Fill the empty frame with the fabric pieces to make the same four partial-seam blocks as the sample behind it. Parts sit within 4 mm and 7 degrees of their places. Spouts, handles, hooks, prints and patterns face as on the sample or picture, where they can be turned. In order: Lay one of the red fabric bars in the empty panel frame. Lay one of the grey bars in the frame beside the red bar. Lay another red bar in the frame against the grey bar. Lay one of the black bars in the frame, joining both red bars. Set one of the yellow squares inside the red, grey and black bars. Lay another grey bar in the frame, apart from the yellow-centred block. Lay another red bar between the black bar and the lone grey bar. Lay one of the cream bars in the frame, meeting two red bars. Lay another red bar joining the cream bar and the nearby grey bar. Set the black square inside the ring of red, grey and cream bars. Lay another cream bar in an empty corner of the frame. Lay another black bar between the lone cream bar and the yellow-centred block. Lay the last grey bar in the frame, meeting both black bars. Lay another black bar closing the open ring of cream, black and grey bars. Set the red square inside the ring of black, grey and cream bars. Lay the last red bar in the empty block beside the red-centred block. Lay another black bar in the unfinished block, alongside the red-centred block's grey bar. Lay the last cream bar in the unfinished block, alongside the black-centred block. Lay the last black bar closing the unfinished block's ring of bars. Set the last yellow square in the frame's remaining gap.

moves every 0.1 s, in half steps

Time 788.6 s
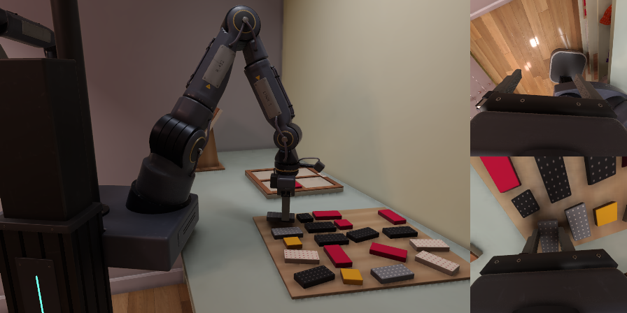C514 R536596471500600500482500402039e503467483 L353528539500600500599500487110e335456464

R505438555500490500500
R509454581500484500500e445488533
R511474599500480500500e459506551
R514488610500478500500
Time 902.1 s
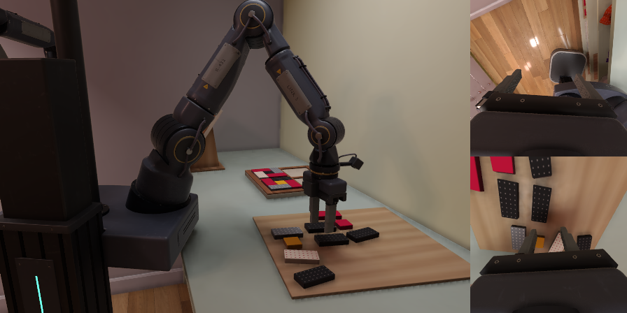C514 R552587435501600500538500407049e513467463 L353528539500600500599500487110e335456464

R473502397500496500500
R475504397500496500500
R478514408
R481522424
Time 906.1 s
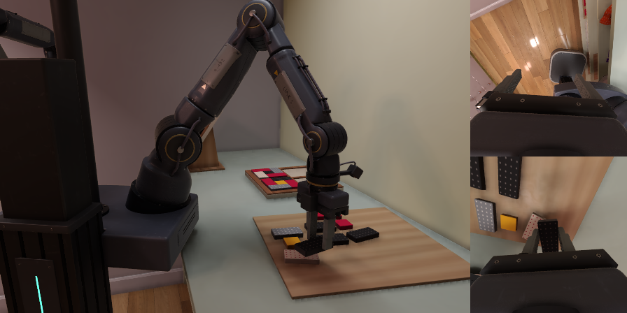C514 R546587420500600500550500413039e516468457 L353528539500600500599500487110e335456464

R515486604500470500500
R516494610500468500500
R516498610500468500500
R516500610500468500500
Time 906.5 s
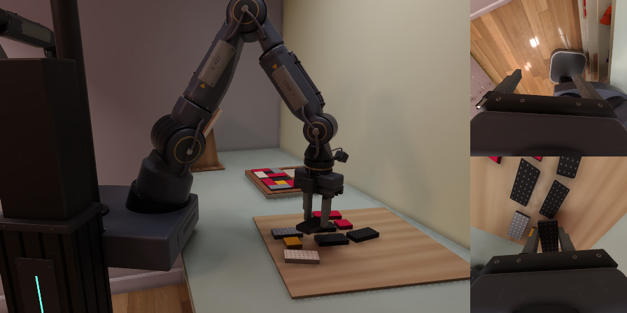C514 R550585443500600499569499427039e508464461 L353528539500600500599500487110e335456464

R514500610502466500500
R514498608502468500500
R514498608500468500500e497504538
R516498610500468500500e500508544
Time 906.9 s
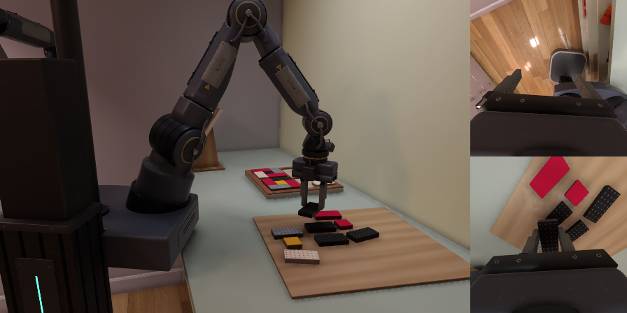C514 R553585464500600499583500444039e507464467 L353528539500600500599500487110e335456464

R514500606502468500500e502512542
R516500608502466500500
R514500608500468500500
R514498608500468500500
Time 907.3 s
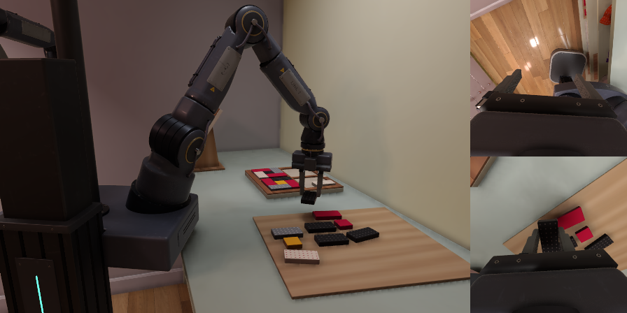C514 R557586490500600499595500468039e507467477 L353528539500600500599500487110e335456464

R514498608502468500500
R514498606502468500500
R516498608502468498500
R516498608500466498500
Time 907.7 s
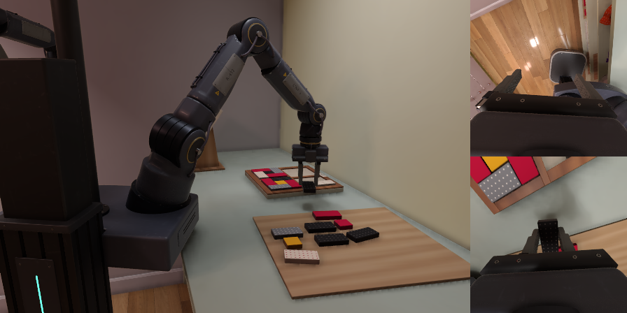C514 R560585514500600500600500491039e509472487 L353529539500600500599500487110e335456464

R514500606500468500500
R514500608502468500500
R516502608502468500500
R515504604500470500500
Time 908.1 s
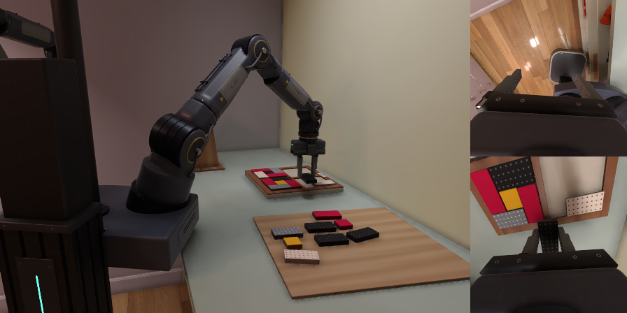C514 R564586537500600499599500516039e511482498 L353528539500600500599500487110e335456464

R514512594500478500500e507560555
R511520579502488498500
R507522553502494498500
R504518522
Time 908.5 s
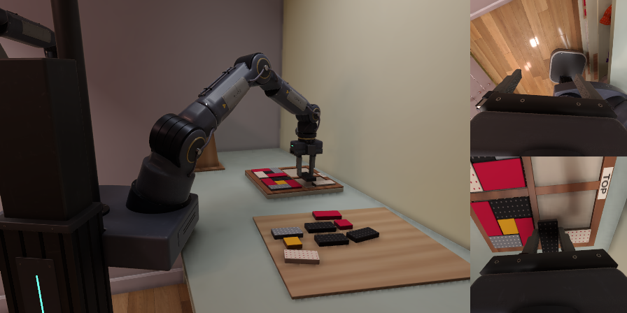C514 R566590552500600499597500524039e513493508 L353529539500600500599500487110e335456464

R499510506
R498504500
hold
hold
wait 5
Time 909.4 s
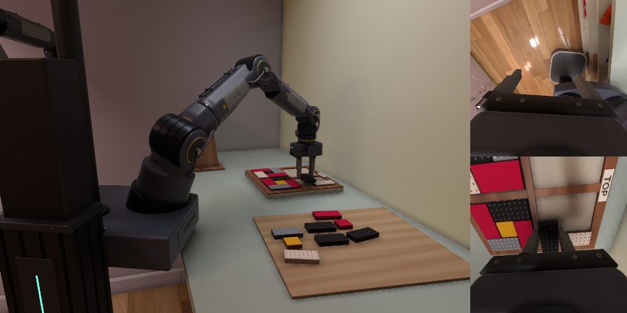C514 R566592552500600500597500524039e513495508 L353528539500600500599500487110e335456464

R498500496
R498504496
R498506496
R498508498
